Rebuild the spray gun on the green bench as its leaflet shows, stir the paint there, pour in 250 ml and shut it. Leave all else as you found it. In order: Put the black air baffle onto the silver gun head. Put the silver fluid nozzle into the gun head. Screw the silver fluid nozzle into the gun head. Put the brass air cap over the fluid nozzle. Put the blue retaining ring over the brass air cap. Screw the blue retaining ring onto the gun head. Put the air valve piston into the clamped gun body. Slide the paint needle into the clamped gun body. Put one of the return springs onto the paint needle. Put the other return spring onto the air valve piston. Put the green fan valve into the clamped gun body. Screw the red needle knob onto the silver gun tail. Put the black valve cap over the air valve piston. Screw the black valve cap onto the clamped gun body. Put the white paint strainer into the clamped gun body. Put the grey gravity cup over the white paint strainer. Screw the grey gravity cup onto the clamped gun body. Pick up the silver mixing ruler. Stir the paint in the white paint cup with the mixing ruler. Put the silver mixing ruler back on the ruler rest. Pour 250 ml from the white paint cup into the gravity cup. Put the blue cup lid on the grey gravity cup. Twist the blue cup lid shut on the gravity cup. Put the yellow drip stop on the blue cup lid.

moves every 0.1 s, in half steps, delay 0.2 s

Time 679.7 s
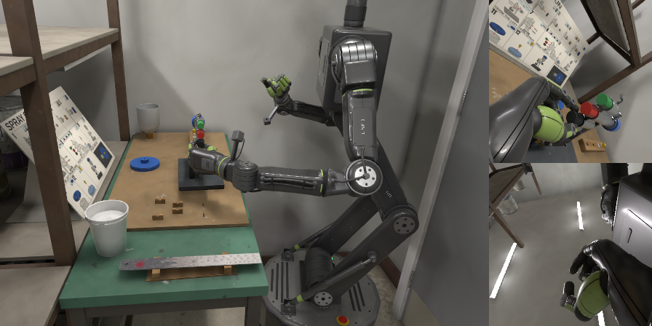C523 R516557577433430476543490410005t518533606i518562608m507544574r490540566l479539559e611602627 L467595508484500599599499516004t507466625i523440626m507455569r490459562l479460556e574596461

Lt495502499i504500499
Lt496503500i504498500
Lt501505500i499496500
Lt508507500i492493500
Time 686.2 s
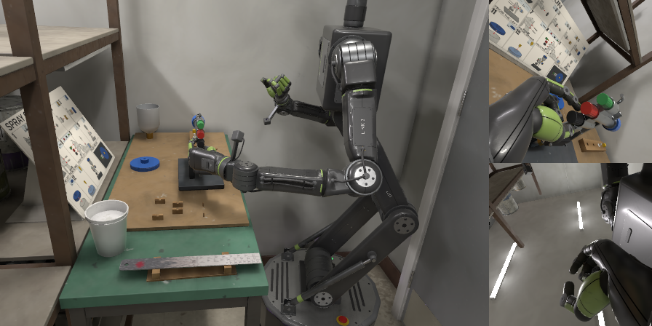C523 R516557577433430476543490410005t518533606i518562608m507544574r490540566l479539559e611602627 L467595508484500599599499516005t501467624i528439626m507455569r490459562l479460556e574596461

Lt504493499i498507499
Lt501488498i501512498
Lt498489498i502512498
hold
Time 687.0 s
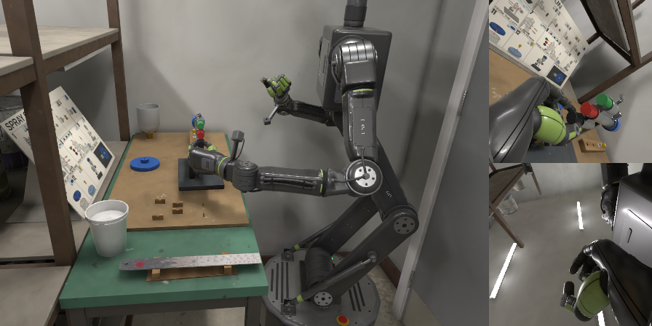C523 R516557577433430476543490410005t518533606i518562608m507544574r490540566l479539559e611602627 L467595508484500599599499516007t515469625i516438626m507455569r490459562l479460556e574596461

Lt497487498i503513497
Lt498486498i502513497
Lt500486498
Lt497497499i503503499
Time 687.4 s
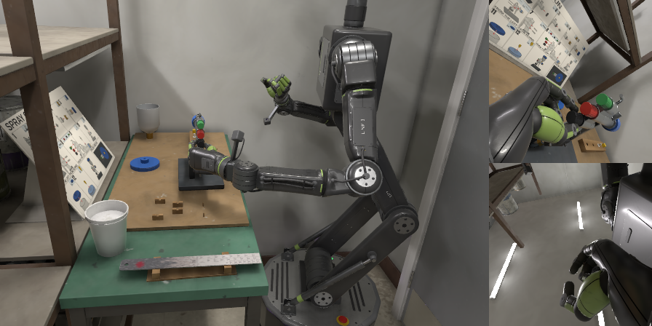C523 R516557577433430476543490410005t518533606i518562608m507544574r490540566l479539559e611602627 L467595508484500599599499516005t508467625i522440626m507455569r490459562l479460556e574596461

Lt496499500i503500500
Lt495501500i505499500
Lt498503500i502497500
Lt504506500i496494500
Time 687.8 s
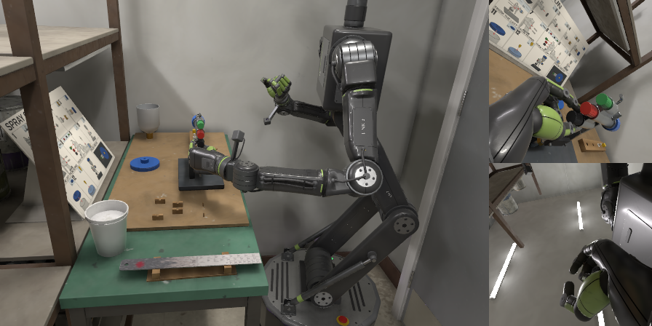C523 R516557577433430476543490410005t518533606i518562608m507544574r490540566l479539559e611602627 L467595508484500599599499516001t503465625i527442626m507455569r490459562l479460556e574596461

Lt510507500i489493500
Lt514506500i486494500
Lt511502499i490499499
Lt506496499i496505499
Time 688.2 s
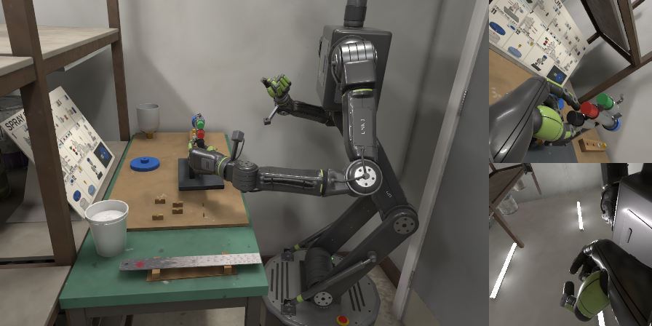C523 R516557577433430476543490410005t518533606i518562608m507544574r490540566l479539559e611602627 L467595508484500599599499516009t505470625i524436626m507455569r490459562l479460556e574596461

Lt502490498i500511498
Lt501488498i502513498
Lt498489498
Li502511497
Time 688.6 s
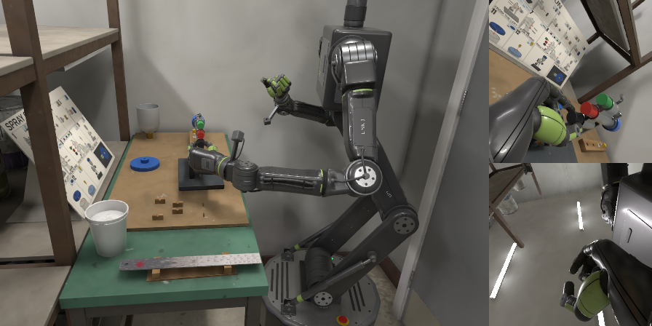C523 R516557577433430476543490410005t518533606i518562608m507544574r490540566l479539559e611602627 L467595508484500599599499516008t516470625i515437626m507455569r490459562l479460556e574596461

Lt497489497i503511496
Lt497488497i504512496
Lt496488497i504512496
Lt497487498i504513497
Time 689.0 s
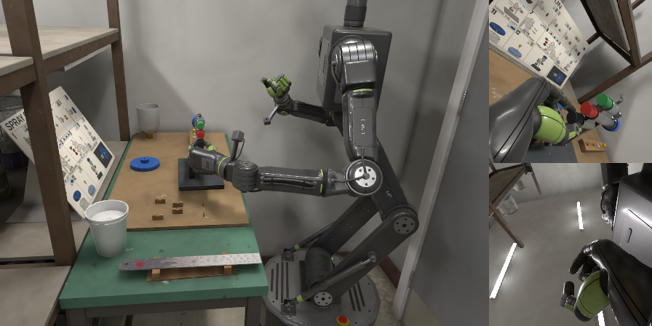C523 R516557577433430476543490410005t518533606i518562608m507544574r490540566l479539559e611602627 L467595508484500599599499516007t514469625i516438626m507455569r490459562l479460556e574596461

Lt498486498i503513497
Li502513497
Lt501487498i500513496
Lt496498500i503502500
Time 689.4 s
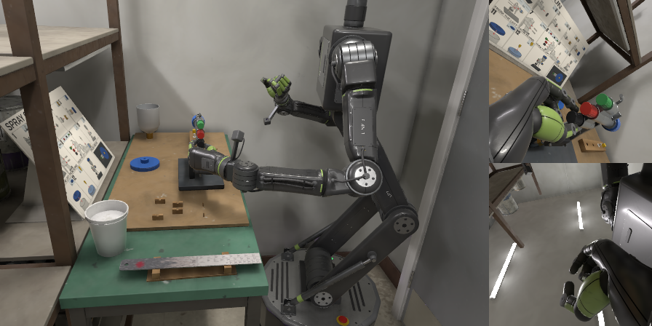C523 R516557577433430476543490410005t518533606i518562608m507544574r490540566l479539559e611602627 L467595508484500599599499516004t507466625i523440626m507455569r490459562l479460556e574596461

Lt495501500i504499500
Lt496502500i503498500
Lt501505499i499495499
Lt508507500i492493500
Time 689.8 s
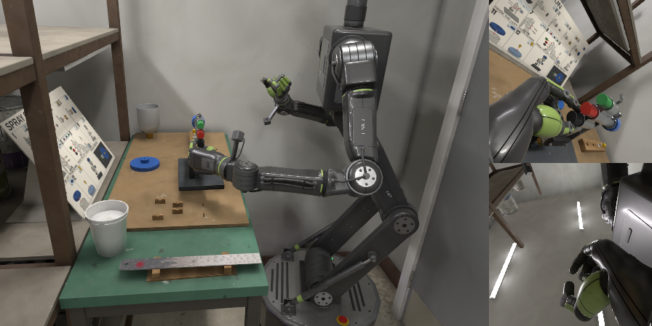C523 R516557577433430476543490410005t518533606i518562608m507544574r490540566l479539559e611602627 L467595508484500599599499516001t501464625i528442627m507455569r490459562l479460556e574596461

L501498503t514508500i487493500
Lt513506500i488496500
Lt508499499i494502499
Lt503492498i499508498
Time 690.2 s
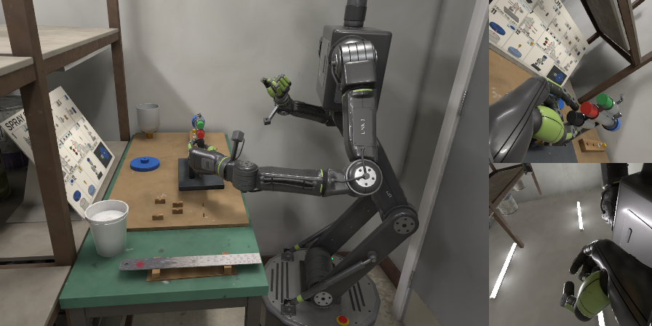C523 R516557577433430476543490410005t518533606i518562608m507544574r490540566l479539559e611602627 L467595508484500599599499516011t508471625i521435626m507455569r490459562l479460556e574597461

L499498502t501487498i501513498
Lt498489498i502512498
hold
Lt497490498
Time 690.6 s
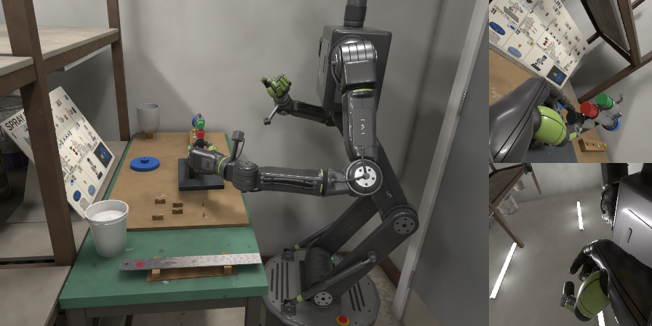C523 R516557577433430476543490410005t518533606i518562608m507544574r490540566l479539559e611602627 L467595508484500599599499516007t516469624i515437626m507455569r490459562l479460556e574597461

Lt497489498i503511497
Lt496488497i504512496
Lt497487497i505512496
Lt498487498i504513497
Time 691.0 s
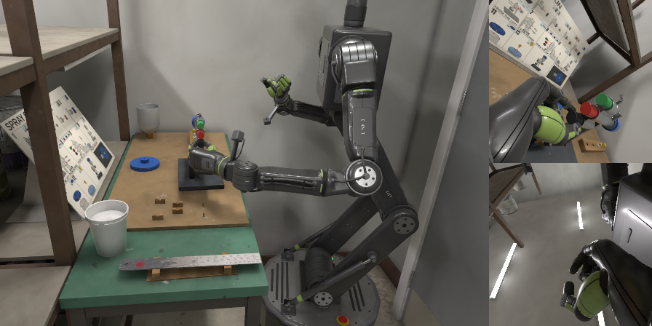C523 R516557577433430476543490410005t518533606i518562608m507544574r490540566l479539559e611602627 L467595508484500599599499516007t514469625i516438626m507455569r490459562l479460556e574596461

Lt499486498i502513497
Li500513496
Lt496497500i502503500
Lt495500500i503500500
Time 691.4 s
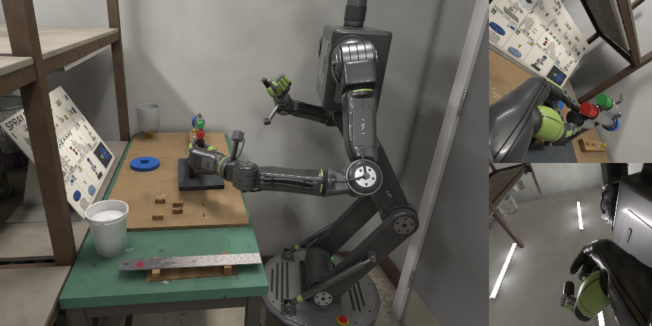C523 R516557577433430476543490410005t518533606i518562608m507544574r490540566l479539559e611602627 L467595508484500599599499516003t506466625i525441627m507455569r490459562l479460556e574596461

Lt495502500i504499500
Lt499504499i501497499
Lt506507500i495494500
Lt513508500i489493500
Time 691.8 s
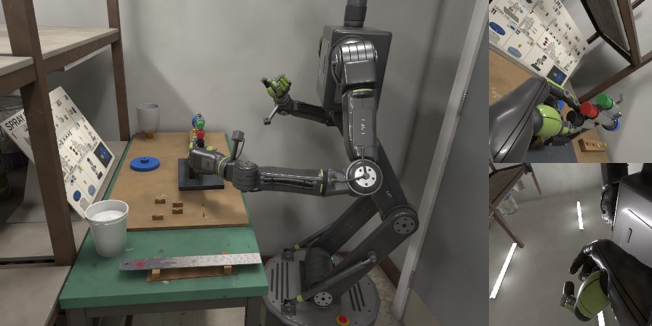C523 R516557577433430476543490410005t518533606i518562608m507544574r490540566l479539559e611602627 L467595508484500599599499516002t500465625i529441626m507455569r490459562l479460556e574596461

Lt514506500i487494500
Lt510501499i492499499
Lt505494499i497506499
Lt502489498i501512498
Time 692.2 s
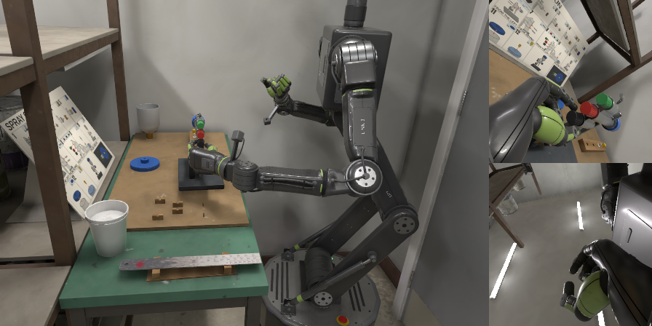C523 R516557577433430476543490410005t518533606i518562608m507544574r490540566l479539559e611602627 L467595508484500599599499516013t512472625i519434626m507455569r490459562l479460556e574597461

Lt500488498i501513498
Lt498490498
Lt497490498i502511497
Lt496489497i503511496
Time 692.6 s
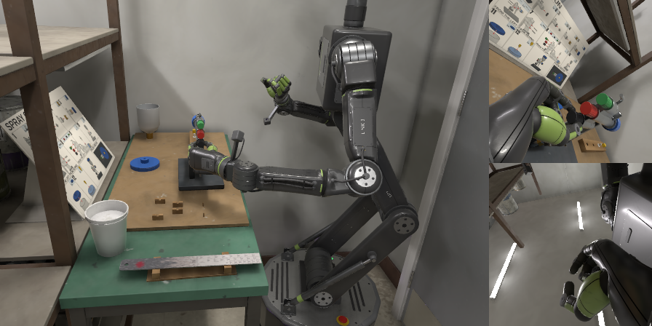C523 R516557577433430476543490410005t518533606i518562608m507544574r490540566l479539559e611602627 L467595508484500599599499516007t516469624i516438626m507455569r490459562l479460556e574597461

Lt496488497i504512496
Lt496488498i504512497
Lt497487498i504512497
Lt498486498i503513497
